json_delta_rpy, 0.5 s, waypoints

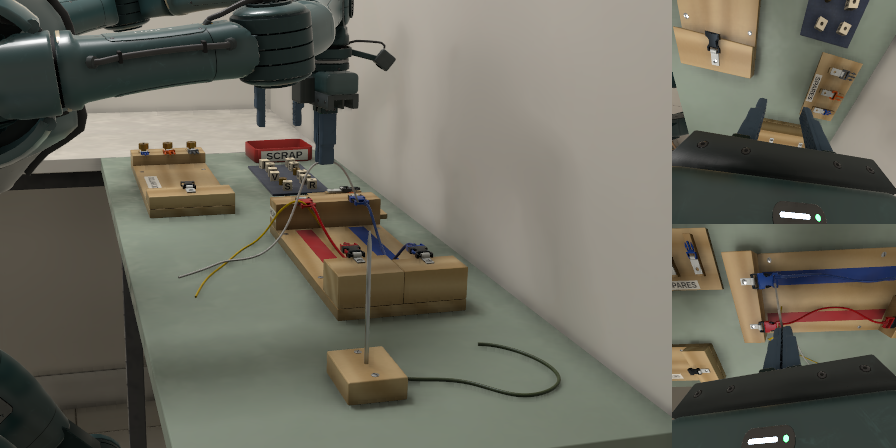R 493 56 934, 0 0 -100, 18 -98 0, 1. L 475 262 952, 0 0 -100, 100 -1 0, 47. Base. Camera 120 -1278 1222, 27 92 -27, 96 -28 2

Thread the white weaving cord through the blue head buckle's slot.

{"right": {"position": {"x": -0.4, "y": 0.2, "z": -4.0}, "rotation": {"roll": 0.0, "pitch": 0.2, "yaw": 0.8}, "grip": 0.00}, "left": {"position": {"x": -0.1, "y": 0.6, "z": 0.4}, "rotation": {"roll": 0.1, "pitch": 0.4, "yaw": 0.4}}, "base": {"forward": -0.2, "left": -0.3, "turn_left": 0.0}}
